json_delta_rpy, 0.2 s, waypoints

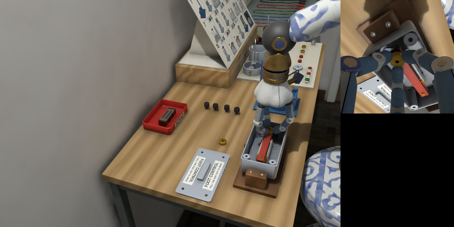R 326 54 81, 0 1 -100, -48 88 1, 16, tips 0 -16 146, 14 8 146, -13 8 146. Base. Camera 235 748 638, 39 -71 -59, -90 -42 -10

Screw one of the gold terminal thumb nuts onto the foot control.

{"arm": {"position": {"x": 0.1, "y": -0.1, "z": 0.7}, "rotation": {"roll": -0.4, "pitch": 0.4, "yaw": -26.5}, "grip": 0.01, "thumb": {"thumb_x": 0.0, "thumb_y": 10.2, "thumb_z": -4.6}, "index": {"index_x": -15.1, "index_y": -7.7, "index_z": -8.4}, "middle": {"middle_x": 14.5, "middle_y": -9.3, "middle_z": -8.5}}, "base": {"forward": 0.0, "left": 0.1, "turn_left": 0.0}}
